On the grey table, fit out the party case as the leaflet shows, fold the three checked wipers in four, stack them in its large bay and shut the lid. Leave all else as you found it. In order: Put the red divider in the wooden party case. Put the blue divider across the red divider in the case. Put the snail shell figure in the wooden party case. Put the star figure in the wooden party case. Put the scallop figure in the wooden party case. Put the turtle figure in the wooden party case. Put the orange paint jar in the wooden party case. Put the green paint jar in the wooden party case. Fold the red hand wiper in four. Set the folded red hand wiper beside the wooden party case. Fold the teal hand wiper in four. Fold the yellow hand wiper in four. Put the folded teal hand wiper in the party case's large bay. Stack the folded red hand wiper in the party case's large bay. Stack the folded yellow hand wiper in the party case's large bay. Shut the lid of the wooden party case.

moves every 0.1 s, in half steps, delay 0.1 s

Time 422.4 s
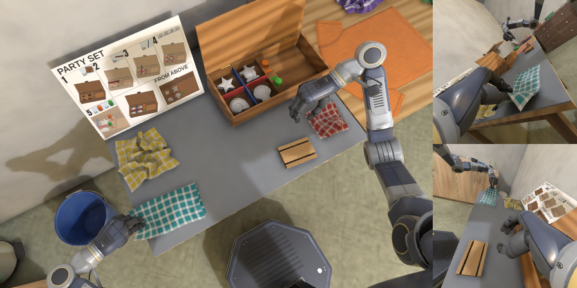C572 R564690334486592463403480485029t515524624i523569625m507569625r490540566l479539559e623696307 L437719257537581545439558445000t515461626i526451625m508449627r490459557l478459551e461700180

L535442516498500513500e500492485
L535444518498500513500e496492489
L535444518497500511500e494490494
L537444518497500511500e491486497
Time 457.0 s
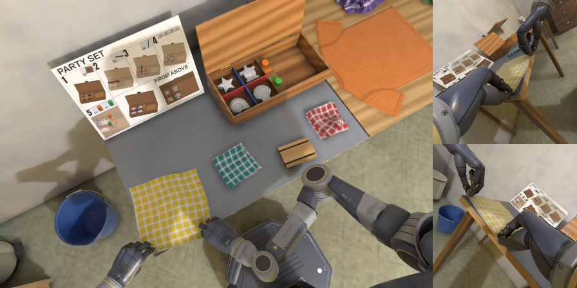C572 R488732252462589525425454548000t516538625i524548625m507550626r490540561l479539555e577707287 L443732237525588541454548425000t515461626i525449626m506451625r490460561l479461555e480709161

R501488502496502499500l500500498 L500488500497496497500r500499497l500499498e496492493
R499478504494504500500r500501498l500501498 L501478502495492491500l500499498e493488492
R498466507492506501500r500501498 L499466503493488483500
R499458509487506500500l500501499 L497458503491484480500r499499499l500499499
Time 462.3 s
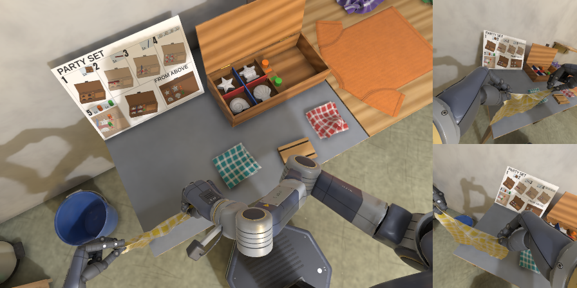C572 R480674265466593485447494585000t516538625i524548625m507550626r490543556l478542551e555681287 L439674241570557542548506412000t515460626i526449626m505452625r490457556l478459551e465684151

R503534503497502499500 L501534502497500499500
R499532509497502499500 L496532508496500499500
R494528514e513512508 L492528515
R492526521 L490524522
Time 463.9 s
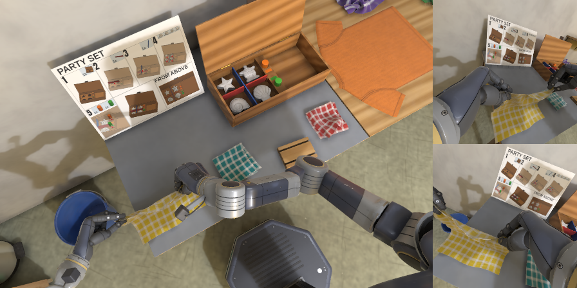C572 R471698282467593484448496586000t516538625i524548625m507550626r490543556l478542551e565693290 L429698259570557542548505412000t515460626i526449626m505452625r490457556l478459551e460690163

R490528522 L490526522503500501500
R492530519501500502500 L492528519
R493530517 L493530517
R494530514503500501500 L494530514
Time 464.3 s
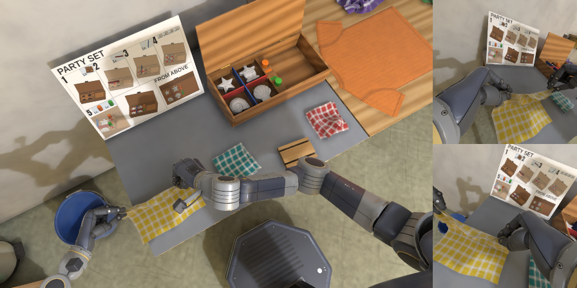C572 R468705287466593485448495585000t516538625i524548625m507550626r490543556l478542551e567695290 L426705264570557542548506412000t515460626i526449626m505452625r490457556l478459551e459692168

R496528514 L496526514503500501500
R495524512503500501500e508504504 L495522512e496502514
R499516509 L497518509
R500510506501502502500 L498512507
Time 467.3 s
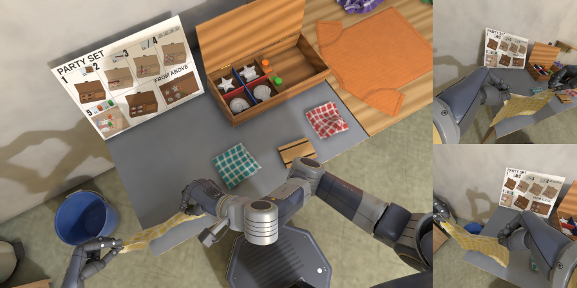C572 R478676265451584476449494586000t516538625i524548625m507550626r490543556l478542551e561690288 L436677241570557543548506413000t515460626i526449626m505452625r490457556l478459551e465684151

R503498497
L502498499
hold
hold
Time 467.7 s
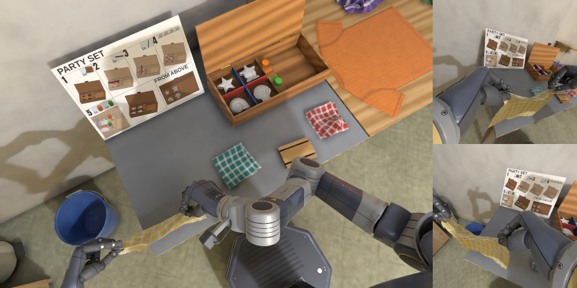C572 R478676264451584476448495585000t516538625i524548625m507550626r490543556l478542551e561690288 L436676241570557542548506412000t515460626i526449626m505452625r490457556l478459551e465684151

hold
hold
hold
hold
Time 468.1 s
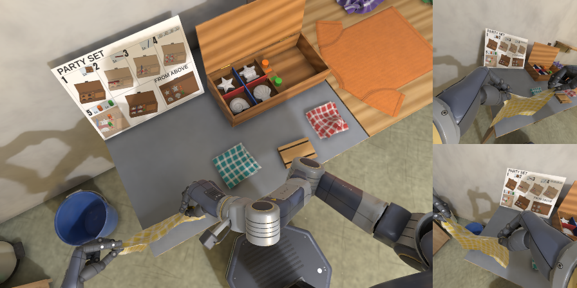C572 R478676264451584476448495585000t516538625i524548625m507550626r490543556l478542551e561690288 L436676241570557542548506412000t515460626i526449626m505452625r490457556l478459551e465684151

hold
hold
hold
hold
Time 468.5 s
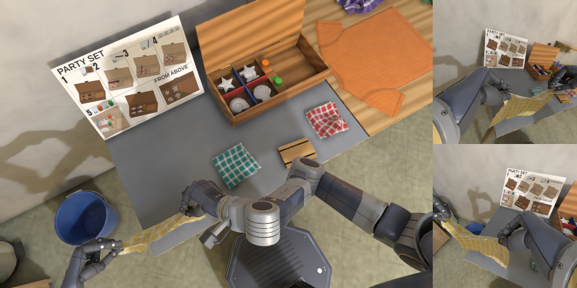C572 R478676264451584476448495585000t516538625i524548625m507550626r490543556l478542551e561690288 L436676241570557542548506412000t515460626i526449626m505452625r490457556l478459551e465684151

hold
hold
hold
hold
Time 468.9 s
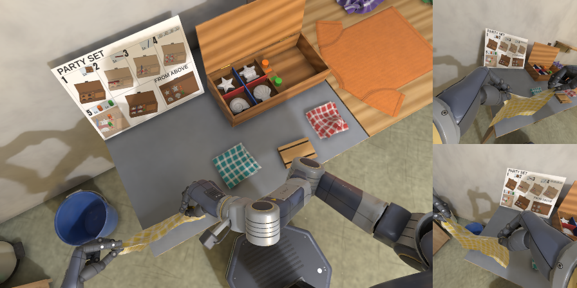C572 R478676264451584476448495585000t516538625i524548625m507550626r490543556l478542551e561690288 L436676241570557542548506412000t515460626i526449626m505452625r490457556l478459551e465684151

hold
hold
hold
hold
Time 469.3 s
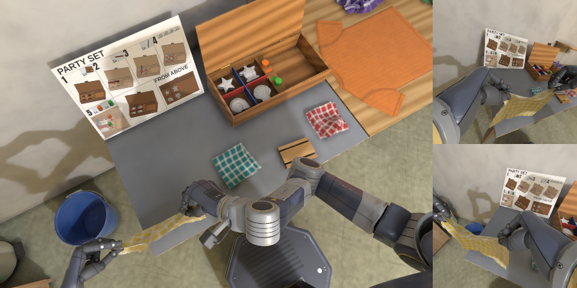C572 R478676264451584476448495585000t516538625i524548625m507550626r490543556l478542551e561690288 L436676241570557542548506412000t515460626i526449626m505452625r490457556l478459551e465684151

hold
hold
hold
hold
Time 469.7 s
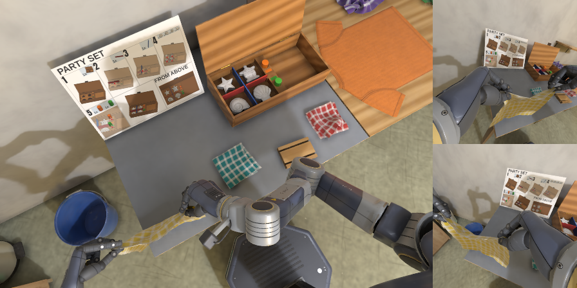C572 R478676264451584476448495585000t516538625i524548625m507550626r490543556l478542551e561690288 L436676241570557542548506412000t515460626i526449626m505452625r490457556l478459551e465684151

hold
R502506499 L504506499
R503516501497500499500 L504514501497500499500
R502524506 L502522506
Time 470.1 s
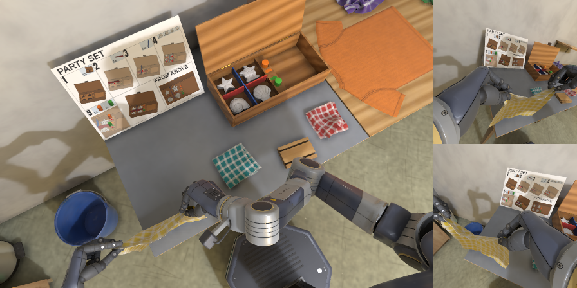C572 R478677264452584476448495585000t516538625i524548625m507550626r490543556l478542551e561690288 L436677241570557542548506412000t515460626i526449626m505452625r490457556l478459551e465684151

R499526511 L499528511
R495526516 L495528516498500501500
R490524522 L490524522
R490524526 L488522527
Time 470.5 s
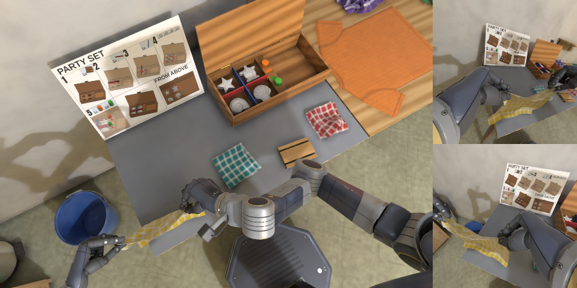C572 R477683267452584475448496585000t516538625i524548625m507550626r490543556l478542551e564694288 L435683244571558541548504412000t515460626i526449626m505452625r490457556l478459551e465687153

R490522526 L488522527e487500519
R489522525 L489520525e488500516
R489522525 L489520525e489502518
R489524525 L489522525e488504521
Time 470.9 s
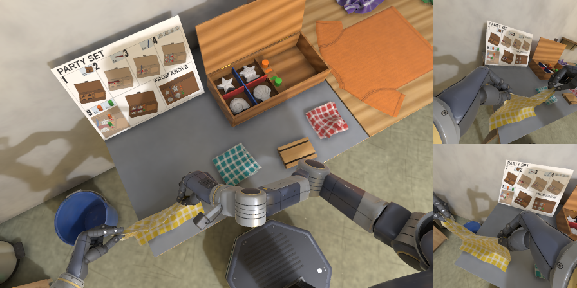C572 R474688273452584475448496585000t516538625i524548625m507550626r490543556l478542551e567697289 L432688250571558541548504412000t515460626i526449626m505452625r490457556l478459551e463687157

R489522525 L489522525e490504520
R489524525 L489524525
R490524522 L490524522
R490526522 L490524522503500501500
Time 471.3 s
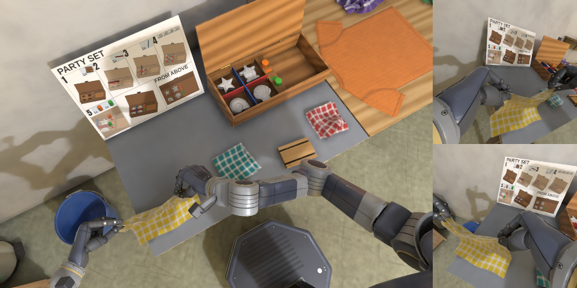C572 R471694279452584475448496585000t516538625i524548625m507550626r490543556l478542551e570699289 L429694256571558541548504412000t515460626i526449626m505452625r490457556l478459551e460689162

R490524522 L490524522
R490526522501502502500e510504505 L491526524
R492526521 L490526522
R492528521503500501500 L492526519501500502500
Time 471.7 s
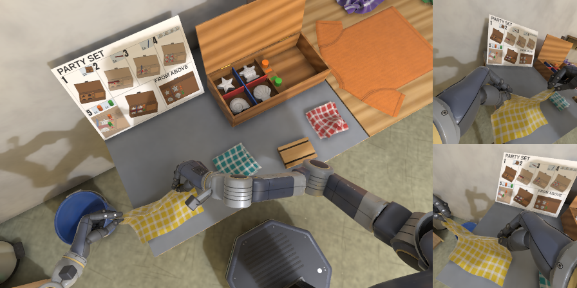C572 R468700283451584475449496586000t516538625i524548625m507550626r490543556l478542551e572700290 L426700260571557542548505412000t515460626i526449626m505452625r490457556l478459551e459690166

R491528518 L493528519503500501500
R492530515 L493530517
R494530514503500501500 L492530515
R496528514 L494526513501498502500e496502514
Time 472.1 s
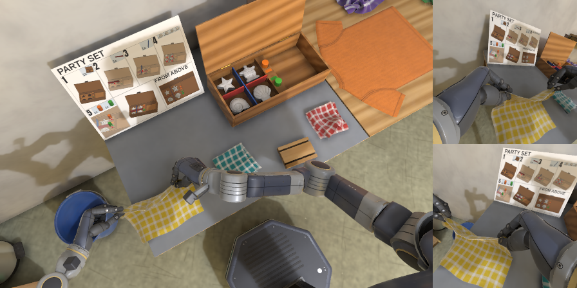C572 R466706287451584476448495585000t516538625i524548625m507550626r490543556l478542551e573702289 L424706265570557542548506412000t515460626i526449626m505452625r490457556l478459551e458692170

R497524511 L497522511e497502511
R499518509 L499518509503500501500e497504511
R500512506 L500512506
L501504502
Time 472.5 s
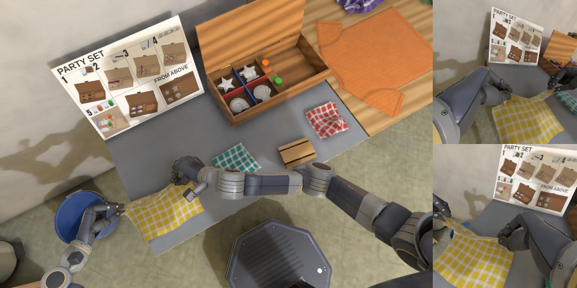C572 R465711290451584477448494585000t516538625i524548625m507550626r490543556l478542551e575704289 L423711267570557543548508413000t515460626i526449626m505452625r490457556l478459551e458693173

R502500499
hold
hold
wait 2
R506500494505500503500 L506500494503500503500
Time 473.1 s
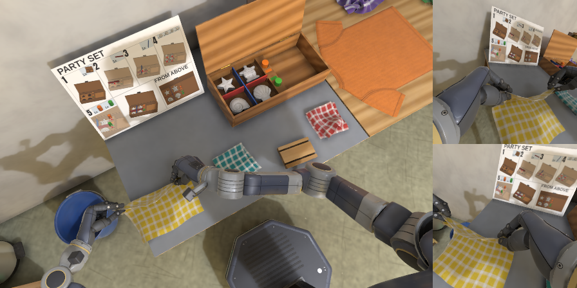C572 R464712290451584477448494585000t516538625i524548625m507550626r490543556l478542551e575704289 L422712267570557543548508413000t515460626i526449626m505452625r490457556l478459551e458693173

R513502488508500506500 L511504488508500506500
R519508479514500510500 L517506480515500508500
R521510474518500511500 L521510474518500509500
R521514472518500511500 L521512474518500509500
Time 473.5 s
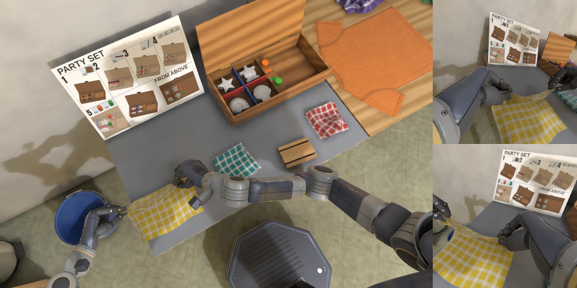C572 R467713287447583483449484584000t516538625i524548625m507550626r490543556l478542551e578708287 L425713264567557548547517414000t515460626i526449626m505452625r490457556l478459551e461697171

R519516475516500512500 L519516475518500509500
R517518476516500510500 L517518476518502509500
R517518476516500510500 L518518477518502509500
R517520476516500510500 L518520477516500510500
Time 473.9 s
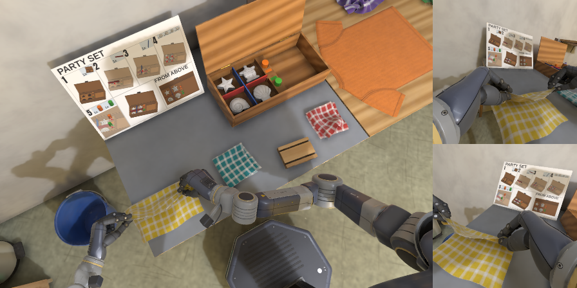C572 R470717282441580494451470582000t515538625i524548625m507549626r490543556l478542551e584714282 L428717259563554555545531416000t515460626i526449626m506451625r490457556l478459551e470705168

R517522476516500510500e529520480 L517520476515500508500
R517522476513500508500 L515520476513500506500
R516520478511500507500 L516520478510500505500
R516522478508500506500 L517522480510502505500e522514495
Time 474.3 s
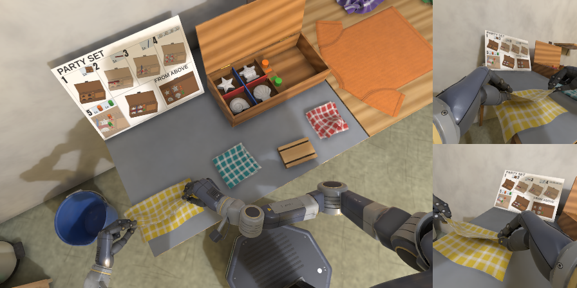C572 R473722278435576502453458578000t515538625i524548625m507549626r490543556l478542551e591719277 L431721255560552561544542421000t515460626i526449626m506451625r490457556l478459551e477711167

R515524481508500504500 L515522481508502506500
R513522483508500504500 L513520481506500504500
R512518486506500504500 L512516486505500503500
R511514488505500503500 L509512489505500503500
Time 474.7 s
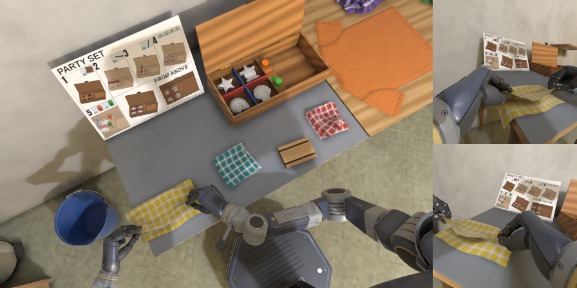C572 R476726274433574506454452575000t515538625i524548625m507549626r490543556l478542551e595723272 L434726251559550563542548423000t515460626i526449626m506451625r490457556l478459551e482714167

R508508491 L506508492
R504504494501500502500 L504504494503500501500
hold
hold
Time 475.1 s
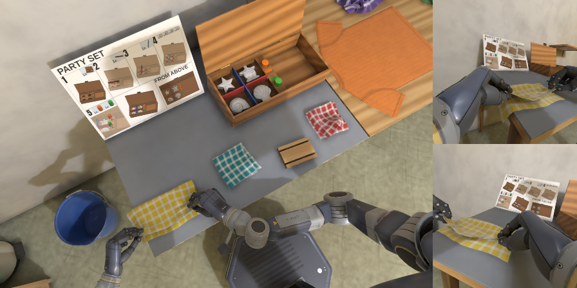C572 R477728272432573507455450574000t515538625i524548625m507549626r490543556l478542551e598725270 L435728249558549565541551424000t515460626i526449626m506451625r490457556l478459551e484716167

hold
R505500496503500501500 L504498494
R506500494 L507500489503500501500
R508502491503500501500 L509500489
R508502491503500501500 L509500489503500501500
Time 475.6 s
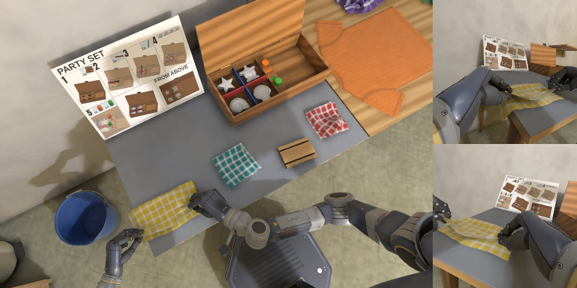C572 R477728272432572508455449574000t515538625i524548625m507549626r490543556l478542551e598725269 L435728248558549565541551425000t515460626i526449626m506451625r490457556l478459551e485716167

R508502491503500501500 L509502489503500503500
R508502491503500501500 L508502487
R506500492503500501500t501514495i498497498m498495496r500499502l500499501 Lt501486495i497506498m500504498r500501502l500501501
R505498496t500507498i499502500m499500498r500498506l501498505 L505498496t500493497i498501499m501499499r500502506l501501503
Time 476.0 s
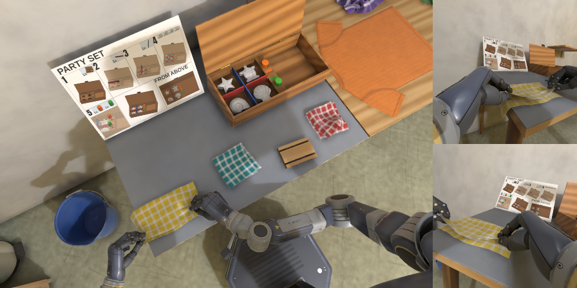C572 R479729270431572510456448573000t515538625i524548625m507549626r490543556l478542551e599726267 L436729246557549566541553426000t515460626i526449626m506451625r490457556l478459551e487717167

R504498499501500502500t500497499i500511501m499509499r500497507l500499505 L503496497503502501500t500504499i499492500m501490500r500503506l501502507
R504498499t500501499i500506500m500505500r500499507l501499507 Lt500499498i499497499m501495500r500501507l500501505
R503496497t501493499i500512499m500511500 L503498497t499508499i498494497m500488500
R505496496t500497500i500506500m500504500r500500502l501499503 L503498497t500503500i500496500m500497501r500499503l500500502
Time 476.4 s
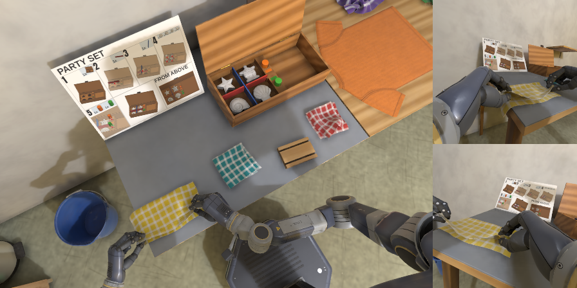C572 R479729269430571510456447572001t515538624i523554625m506555625r490540563l478540557e600726267 L437729245557548566540554426001t515461624i524446626m507445625r490460563l479461557e487717167

R505496496503500501500t500492500i500508500m500507500r500500502 L503496497t500509500i500491500m500492500r500500502
Rr500500501 L503496497t500505500i501493501m500496500
Rt500494500i500506500m500506500 Lt500507500i500493500m500494500l500500501
R503498497t500496500 L503498497
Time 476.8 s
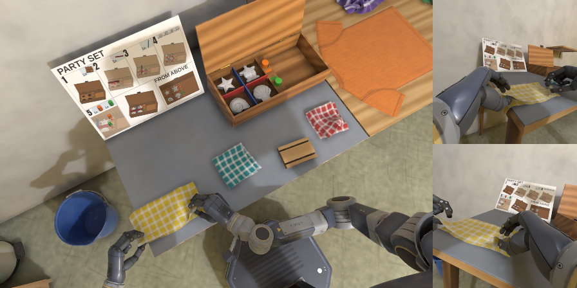C572 R479728269430571511456446572018t515530624i523563625m506563625r490540566l479539560e600726266 L437728245557548566540554426018t515469624i524437625m507436625r490460566l478461559e488717166

hold
hold
L502498499503500501500
hold
